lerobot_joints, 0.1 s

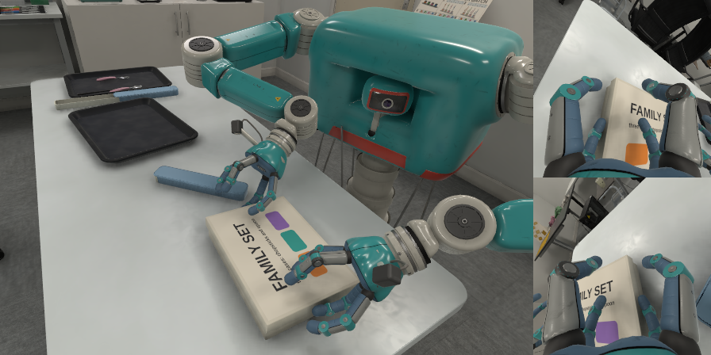R joints 83 32 -84 117 19 -94 -77, 511 -41 70, 86 5 -52, -51 -2 -86, 73, tips 0 -44 123, 44 0 123, 0 43 123, -43 0 123. L joints 73 70 -79 113 -146 27 58, 578 186 73, 68 -50 -53, 42 -32 85, 74, tips 0 43 123, 44 0 123, 0 -44 123, -44 0 123. Torso joints 300. Base. Camera 825 326 455, -60 -56 -57, -71 70 6
{"right_j1.pos": 82.9, "right_j2.pos": 31.6, "right_j3.pos": -84.4, "right_j4.pos": 117.3, "right_j5.pos": 18.5, "right_j6.pos": -93.7, "right_j7.pos": -76.8, "right_grip.pos": 58, "right_thumb_x.pos": 0.0, "right_thumb_y.pos": -43.8, "right_thumb_z.pos": 123.2, "right_index_x.pos": 43.7, "right_index_y.pos": 0.0, "right_index_z.pos": 123.1, "right_middle_x.pos": 0.0, "right_middle_y.pos": 42.6, "right_middle_z.pos": 122.9, "right_ring_x.pos": -43.5, "right_ring_y.pos": 0.0, "right_ring_z.pos": 123.2, "left_j1.pos": 72.7, "left_j2.pos": 69.7, "left_j3.pos": -78.9, "left_j4.pos": 112.8, "left_j5.pos": -145.6, "left_j6.pos": 26.6, "left_j7.pos": 57.8, "left_grip.pos": 58, "left_thumb_x.pos": 0.0, "left_thumb_y.pos": 43.4, "left_thumb_z.pos": 122.6, "left_index_x.pos": 43.6, "left_index_y.pos": 0.0, "left_index_z.pos": 122.7, "left_middle_x.pos": 0.0, "left_middle_y.pos": -43.7, "left_middle_z.pos": 122.6, "left_ring_x.pos": -44.1, "left_ring_y.pos": 0.0, "left_ring_z.pos": 123.3, "t1.pos": 300.3, "forward.pos": 0.0, "left.pos": 0.0, "turn_left.pos": 0.0}

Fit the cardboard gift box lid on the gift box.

{"right_j1.pos": 82.6, "right_j2.pos": 31.1, "right_j3.pos": -84.5, "right_j4.pos": 116.7, "right_j5.pos": 17.7, "right_j6.pos": -93.0, "right_j7.pos": -76.3, "right_grip.pos": 57, "right_thumb_x.pos": 0.0, "right_thumb_y.pos": -44.0, "right_thumb_z.pos": 122.4, "right_index_x.pos": 43.6, "right_index_y.pos": 0.0, "right_index_z.pos": 123.1, "right_middle_x.pos": 0.0, "right_middle_y.pos": 41.5, "right_middle_z.pos": 123.0, "right_ring_x.pos": -43.9, "right_ring_y.pos": 0.0, "right_ring_z.pos": 123.9, "left_j1.pos": 72.0, "left_j2.pos": 69.1, "left_j3.pos": -78.3, "left_j4.pos": 112.5, "left_j5.pos": -146.0, "left_j6.pos": 26.1, "left_j7.pos": 58.3, "left_grip.pos": 56, "left_thumb_x.pos": 0.0, "left_thumb_y.pos": 43.3, "left_thumb_z.pos": 122.6, "left_index_x.pos": 43.7, "left_index_y.pos": 0.0, "left_index_z.pos": 122.7, "left_middle_x.pos": 0.0, "left_middle_y.pos": -40.7, "left_middle_z.pos": 123.6, "left_ring_x.pos": -44.6, "left_ring_y.pos": 0.0, "left_ring_z.pos": 123.2, "t1.pos": 300.2, "forward.pos": 0.0, "left.pos": 0.0, "turn_left.pos": 0.0}
